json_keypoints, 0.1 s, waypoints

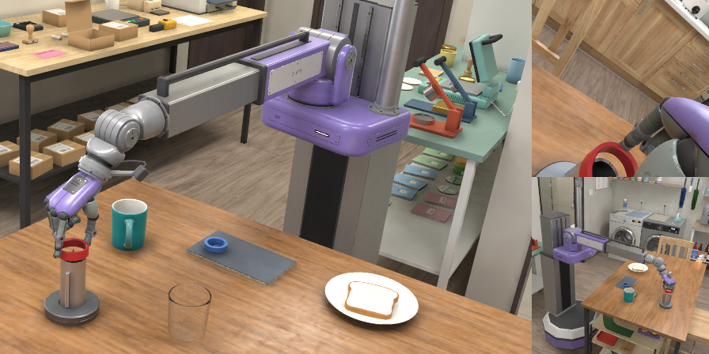R 944 107 147, 0 0 -100, 100 0 0, 28, tips 15 13 122, 15 81 123, 7 32 70, -8 29 65, -17 31 57. Base. Camera 1748 1119 868, -74 -54 -39, -63 77 12
{"arm": {"points": [944.1, 107.1, 267.1, 919.6, 107.1, 147.1, 967.9, 107.0, 147.0], "thumb": [15.1, 13.3, 121.9], "index": [15.4, 80.9, 123.0], "middle": [6.9, 32.3, 70.2], "ring": [-8.2, 28.6, 64.7], "little": [-17.0, 30.7, 56.8]}, "base": [0.0, 0.0, 0.000]}

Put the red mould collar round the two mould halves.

{"arm": {"points": [941.9, 108.1, 260.7, 924.6, 107.6, 140.8, 958.4, 107.2, 140.7], "thumb": [16.4, 29.4, 118.8], "index": [17.2, 62.7, 121.0], "middle": [6.9, 31.5, 70.7], "ring": [-7.9, 29.0, 63.8], "little": [-16.3, 30.8, 57.5]}, "base": [-0.3, 0.2, 0.000]}
